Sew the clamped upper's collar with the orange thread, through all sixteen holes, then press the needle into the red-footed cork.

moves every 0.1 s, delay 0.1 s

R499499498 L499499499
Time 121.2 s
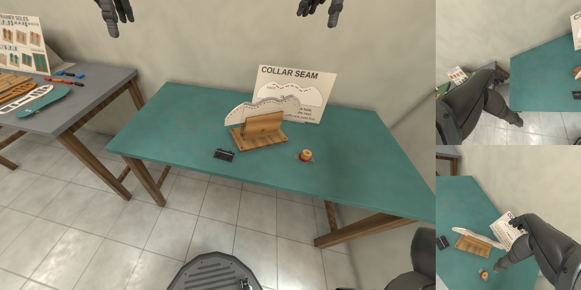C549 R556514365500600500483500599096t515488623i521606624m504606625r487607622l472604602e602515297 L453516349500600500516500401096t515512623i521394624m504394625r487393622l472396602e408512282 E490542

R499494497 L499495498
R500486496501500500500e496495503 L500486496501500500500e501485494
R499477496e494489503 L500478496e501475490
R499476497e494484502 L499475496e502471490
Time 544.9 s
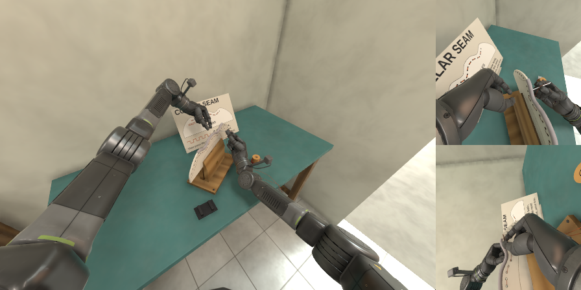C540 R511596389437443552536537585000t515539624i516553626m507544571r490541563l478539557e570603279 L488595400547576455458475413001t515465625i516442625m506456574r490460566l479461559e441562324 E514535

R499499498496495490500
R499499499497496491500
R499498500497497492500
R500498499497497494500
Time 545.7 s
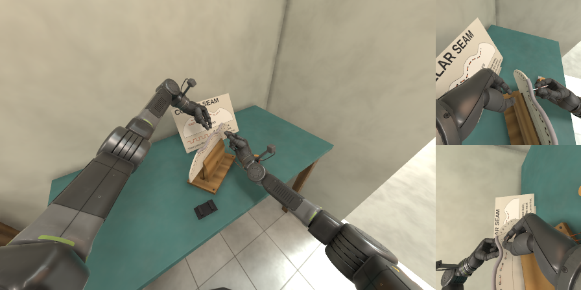C540 R510597389423461550536538585000t515539624i516553626m507544571r490541563l478539557e577601278 L488595400547576455458475413001t515465625i516442625m506456574r490460566l479461559e441562324 E514535

hold
hold
hold
hold
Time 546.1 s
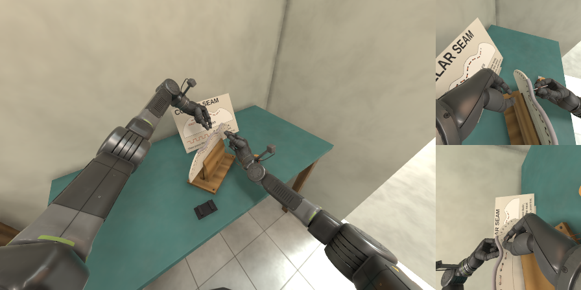C540 R509597389423461550536538585000t515539624i516553626m507544571r490541563l478539557e577601278 L488595400547576455458475413001t515465625i516442625m506456574r490460566l479461559e441562324 E514535

hold
hold
hold
hold
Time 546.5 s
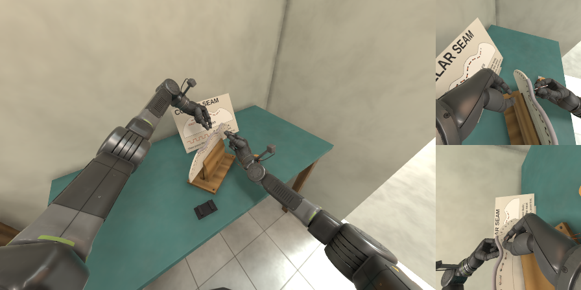C540 R509597389423461550536538585000t515539624i516553626m507544571r490541563l478539557e577601278 L488595400547576455458475413001t515465625i516442625m506456574r490460566l479461559e441562324 E514535

hold
hold
hold
hold
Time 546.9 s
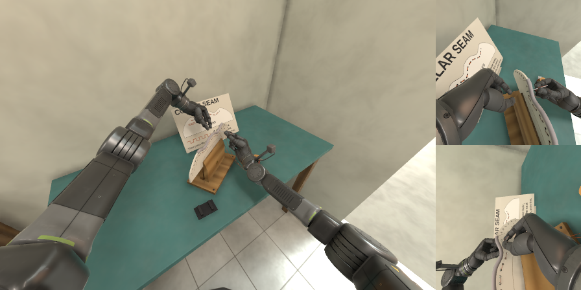C540 R509597389423461550536538585000t515539624i516553626m507544571r490541563l478539557e577601278 L488595400547576455458475413001t515465625i516442625m506456574r490460566l479461559e441562324 E514535

hold
hold
hold
hold
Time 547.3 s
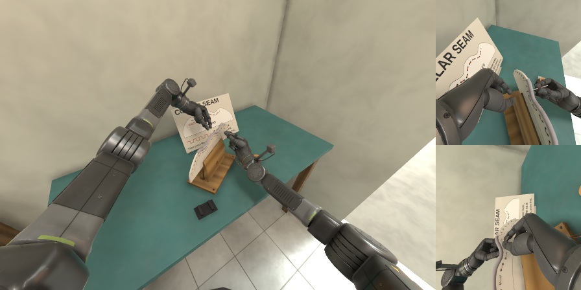C540 R509597389423461550536538585000t515539624i516553626m507544571r490541563l478539557e577601278 L488595400547576455458475413001t515465625i516442625m506456574r490460566l479461559e441562324 E514535

hold
hold
hold
R497498500e498496504 L507498495502501504500
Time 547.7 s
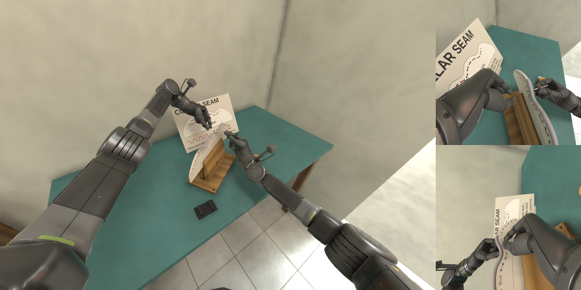C540 R509597389423461550536538585000t515539624i516553626m507544571r490541563l478539557e577601278 L488595400547576455458475413001t515465625i516442625m506456574r490460566l479461559e441562324 E514535

R494498501 L513498492504502509500
R492497502 L516498490505503511500
R493499502 L515498491505503511500
R494498502 L514498492505503510500
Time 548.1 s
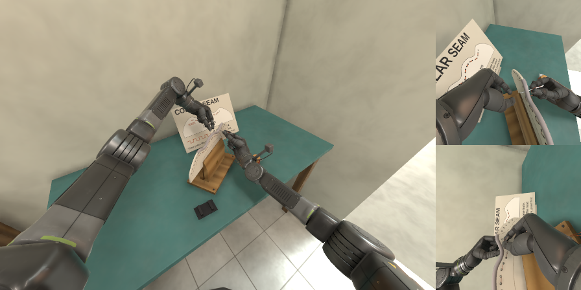C541 R507597390423461550536538586000t515539624i516553626m507544571r490541563l478539557e575600280 L492595398538582458458475413001t515465625i516442625m506456574r490460566l479461559e441564324 E514535

R495498501 L512498493504502509500
R497498500 L509498494503502506500
R497498499 L506498496502501504500
hold
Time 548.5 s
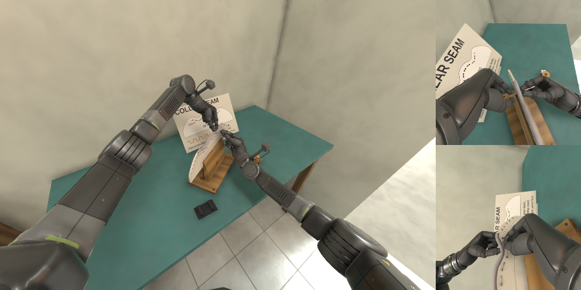C541 R505597391423461550536538586000t515539624i516553626m507544571r490541563l478539557e573600281 L496595396527588461458475413001t515465625i516442625m506456574r490460566l479461559e442565324 E514535

hold
L501498498
hold
hold
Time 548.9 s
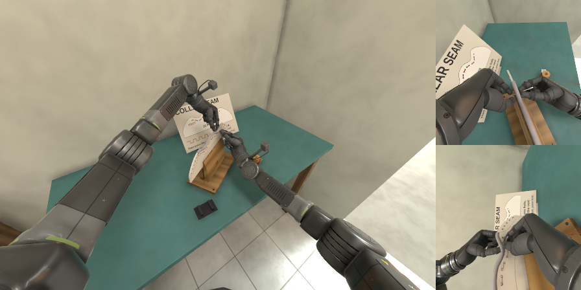C541 R505597391423461550536538585000t515539624i516553626m507544571r490541563l478539557e572600281 L496595396525589462458475413001t515465625i516442625m506456574r490460566l479461559e442565324 E514535

hold
hold
L501499498
L502499498
hold
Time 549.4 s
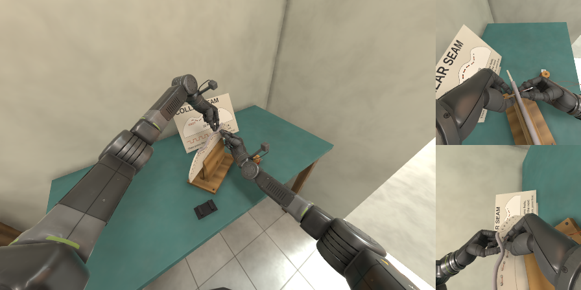C541 R505597391423461550536538585000t515539624i516553626m507544571r490541563l478539557e572600281 L496595396525589462458475413001t515465625i516442625m506456574r490460566l479461559e442565324 E514535

hold
hold
Lt500494500i500504501
hold
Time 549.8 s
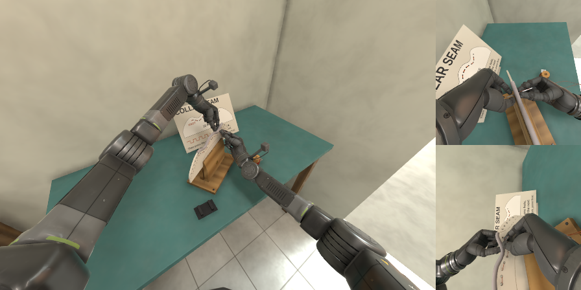C541 R505597391423461550536538585000t515539624i516553626m507544571r490541563l478539557e572600281 L497595396525589462458475413001t515465625i516442625m506456574r490460566l479461559e442565324 E514535

Lt500494500i501507500
Lt500497499i501506498
Rt500502499 Lt500497498i501506498m500500499r500500498l500500499
Rt500499500i500501500m500500501r500499501l501500501 Li501504499m500500498l500500498
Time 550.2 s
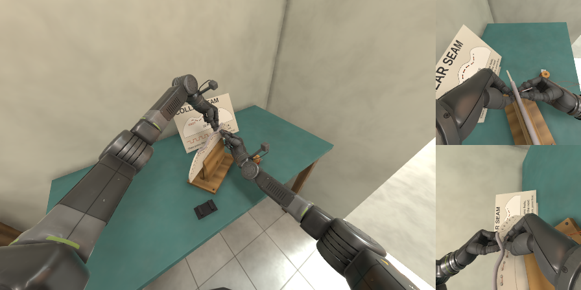C541 R505597391423461550536538585000t515539624i516553626m507544571r490541563l478539557e572600281 L497595396525589462458475413000t515461625i517448626m506456574r490460566l479461559e442565324 E514535

Rt500497500i500504500m499500503r500500502l500500502 Lm500500497r500500497
Rt500497500i499505500l500500502 L500498498t501495499
Rt500497500i499505500m500500502r500500502l500500502
R501498499i499504500
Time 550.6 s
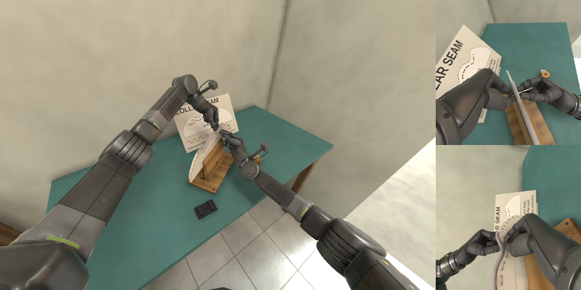C541 R505597391423461550536538585000t515537624i516556625m506544574r490541565l478539559e572600281 L497595396525589462458475413000t515461624i517448626m506456571r490460563l478461557e442565324 E514535

R502499498t500498500i500504500 L499499499502500500500
R505500496i500502500 L496499500504500500500
R508502493i500499500 L492500501508500499500
R510503492 L490500502511501498500e476512494
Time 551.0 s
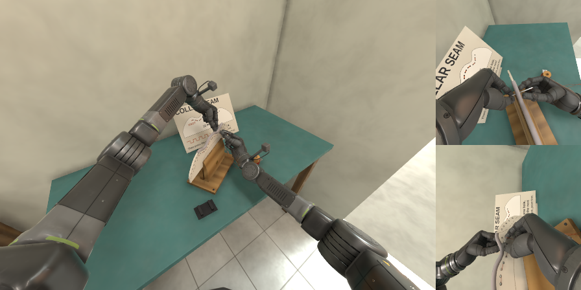C541 R506598391423461550536538585002t515535624i516560625m506544574r490541566l478539560e573600280 L495595396525590465458478412000t515461625i517448626m506456571r490460563l478461557e441566324 E514535

R509504492i500499500 L489501502514501498500
R507504492 L490501501514501498500
R505504493 L492502500512501498500
R504503495 L495501500509501498500
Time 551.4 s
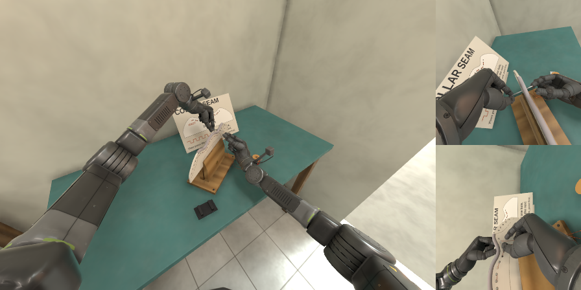C540 R509600388423461550536538585001t515535624i516558625m506544574r490541566l478539560e576602278 L491596398527594482457495410000t515461625i517448626m506456571r490460563l478461557e430571321 E514535

R502501496 L498500500506500499500t500498499i500501499
L499499499503500500500t499500500i500499500
Lt500501500
Lt500501500i500497501
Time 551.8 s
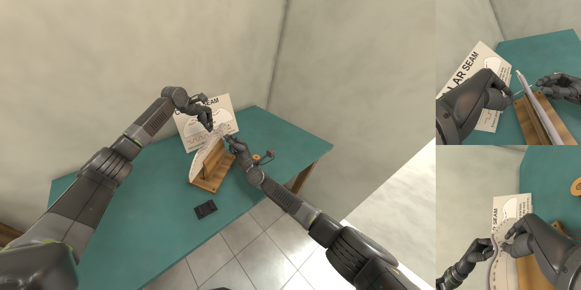C540 R509601388423461550536538585001t515535624i516558625m506544574r490541566l478539560e577602277 L490597399528595489457502410000t515463625i517449626m506456571r490460563l478461557e426575319 E514535

Lt500501500i499496501
Lt500502499i499495500
Lt500503500i499494500m500500501r500500501l500500501
Lt500501500i499494500m500500502r500500502
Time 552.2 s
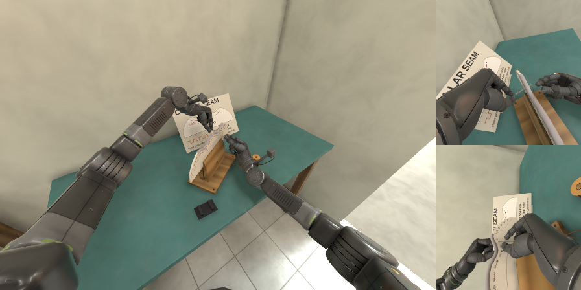C540 R509601388423461550536538585001t515535624i516558625m506544574r490541566l478539560e577602277 L490597399528595488457502410000t515464624i517447626m506456571r490460563l478461557e426575319 E514535

Li499494500m500500503l501500502
Li499495500r500500502
Li499496500
Li500496500
Li500495500
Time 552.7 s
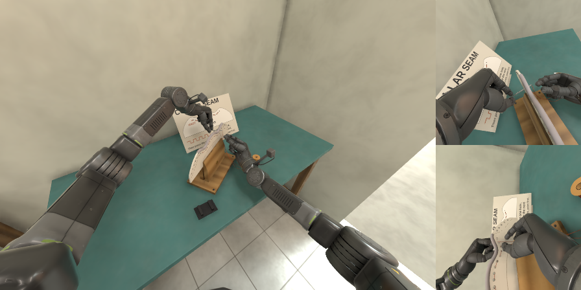C540 R509601388423461550536538585001t515535624i516558625m506544574r490541566l478539560e577602277 L490597399528595488457502410000t515465625i516446626m506456574r490460566l479461559e426575319 E514535

Li500495500
Li499495500
Li499495499
hold
Li500497499
hold
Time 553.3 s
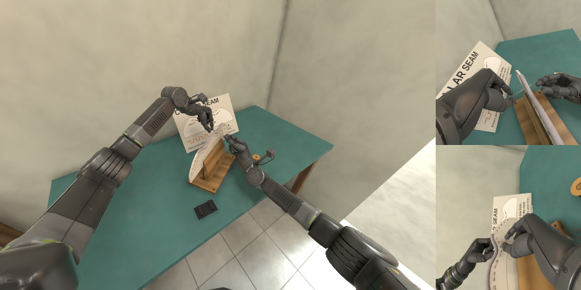C540 R509601388423461550536538585001t515535624i516558625m506544574r490541566l478539560e577602277 L490597399528595488457502410000t515465625i516443626m506456574r490460566l479461559e426575319 E514535

hold
L505498497502500503500
L512496494504500509500
L516495491506500512500
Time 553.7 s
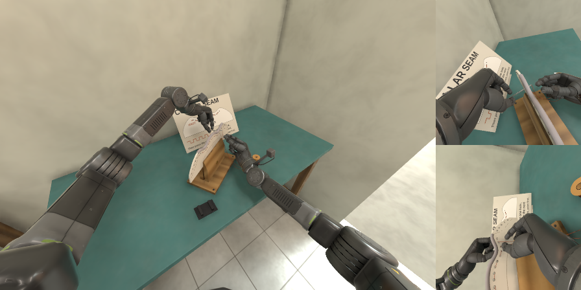C540 R509601388423461550536538585001t515535624i516558625m506544574r490541566l478539560e577602277 L490597399527596489457502410002t515465625i516441626m506456574r490460566l479461559e426575319 E514535

L516495491506500512500
L512496493505499510500
L508497495503499507500
L505498497502500504500
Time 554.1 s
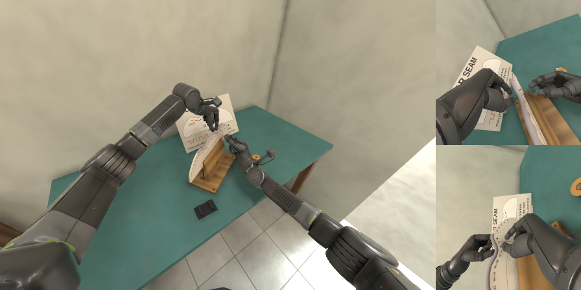C540 R509601388423461550536538585001t515535624i516558625m506544574r490541566l478539560e577602277 L495596396512599496457502410002t515465625i516441626m506456574r490460566l479461559e429573321 E514535

L503498498
hold
hold
hold
Lt500494500i500505500
